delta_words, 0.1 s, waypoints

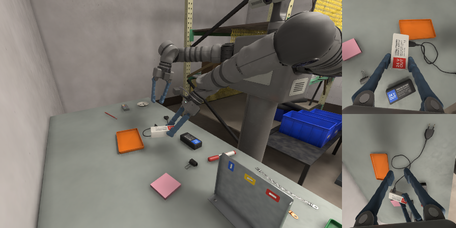R -75 273 798, -25 96 -11, 85 27 46, 31. L -6 347 614, -61 79 -5, -9 -1 100, 49. Camera 450, 0 41 91, 100 1 0

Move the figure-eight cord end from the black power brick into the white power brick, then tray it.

R left 11 up 8 away 39 tipnear 1 tipleft 4 L left 47 up 1 near 1 tipaway 1 cw 13 close 10
